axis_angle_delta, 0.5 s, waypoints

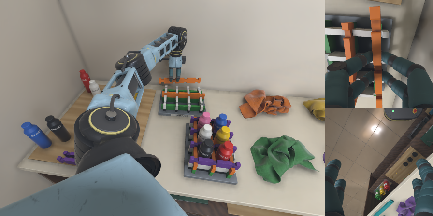R 379 -285 1163, 0 0 -100, 0 100 0, 112, tips 19 -66 131, 19 66 131, -19 66 131, -19 -66 131. L 463 635 1006, -1 0 -100, 49 87 -1, 5, tips 19 8 130, 19 -13 130, -19 -11 130, -19 10 130. Base. Head 62 45. Camera 92 73 1453, 33 62 -71, 88 -47 0

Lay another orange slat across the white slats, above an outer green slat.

right position: -0.1 0.0 0.0; rotation: 0.90 0.42 -0.06 0.1
left position: 1.5 -1.1 -2.5; rotation: 0.09 -0.27 -0.96 2.5; gripper: 0.0; thumb: 0.0 -2.9 -2.0; index: 0.0 4.3 -3.4; middle: 0.0 4.2 -3.4; ring: 0.0 -3.9 -3.2
base: 0.0 0.0 0.0
